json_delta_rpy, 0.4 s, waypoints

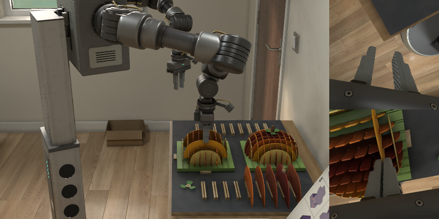R 367 -315 130, 0 0 -100, -41 -91 0, 1. L 454 115 185, 0 0 -100, -92 -40 0, 26. Base. Camera -353 -1663 888, 35 85 -39, 92 -39 -2

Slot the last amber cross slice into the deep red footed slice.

{"right": {"position": {"x": 0.1, "y": -0.1, "z": -0.3}, "rotation": {"roll": 0.0, "pitch": -0.1, "yaw": 0.0}, "grip": 0.12}, "left": {"position": {"x": 0.1, "y": 0.0, "z": 0.0}}, "base": {"forward": -0.1, "left": 0.0, "turn_left": 0.0}}
